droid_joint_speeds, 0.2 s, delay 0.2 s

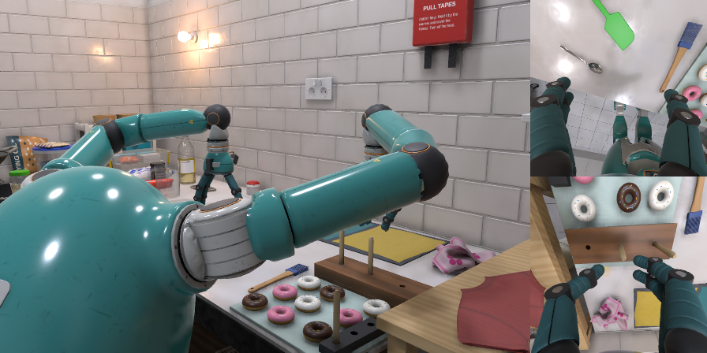R joints 125 74 -74 83 103 -100 -35, 582 -274 940, 1 1 -100, 28 96 1, 40, tips 0 -29 145, 12 28 146, -12 28 146. L joints 131 64 -76 100 -72 97 -24, 509 134 940, 0 0 -100, 0 -100 0, 126, tips 0 75 145, 12 -74 147, -12 -74 147. Torso joints 327. Base. Camera -409 -654 1246, 81 56 -19, 57 -82 -2

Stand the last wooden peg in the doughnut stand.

[-0.02, -0.10, -0.03, -0.18, -0.03, 0.00, -0.09, 0.68, 0.000, 0.000, 0.000, 0.000, 0.000, 0.000, 0.000, 0.000, 0.000, -0.04, -0.06, -0.03, -0.14, -0.03, 0.00, -0.10, 0.00, 0.000, 0.000, 0.000, 0.000, 0.000, 0.000, 0.000, 0.000, 0.000, 0.000, -0.144, 0.000, 0.00]
